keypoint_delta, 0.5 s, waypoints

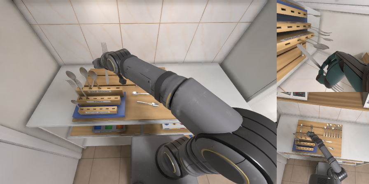R -155 331 419, 2 57 82, -100 5 -1, 0, tips 15 30 90, 15 47 92, 6 37 55. Base. Head -2 53. Camera 595, 0 80 60, 100 0 0

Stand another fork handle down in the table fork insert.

R481550407420413531422407519t500502499i500498499m500500500 B500500500
